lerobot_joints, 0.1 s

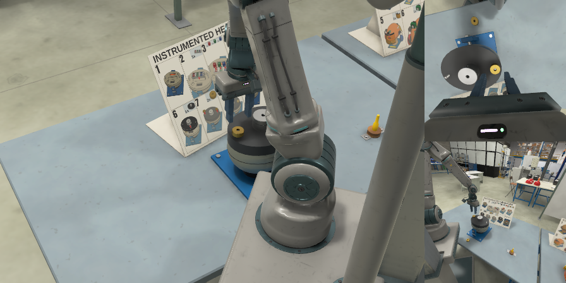R joints -6 16 -65 138 25 38 149, 253 -256 230, 1 0 -100, 73 69 0, 40. Torso joints 598. Base. Camera 3 771 1079, 22 -71 -66, -95 -30 1
{"j1.pos": -5.6, "j2.pos": 16.2, "j3.pos": -64.6, "j4.pos": 137.5, "j5.pos": 24.9, "j6.pos": 37.6, "j7.pos": 148.5, "grip.pos": 36, "t1.pos": 597.9, "forward.pos": 0.0, "left.pos": 0.0, "turn_left.pos": 0.0}

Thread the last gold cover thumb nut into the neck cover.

{"j1.pos": -8.4, "j2.pos": 14.8, "j3.pos": -67.1, "j4.pos": 136.9, "j5.pos": 22.2, "j6.pos": 39.2, "j7.pos": 151.1, "grip.pos": 36, "t1.pos": 597.9, "forward.pos": 0.0, "left.pos": 0.0, "turn_left.pos": 0.0}
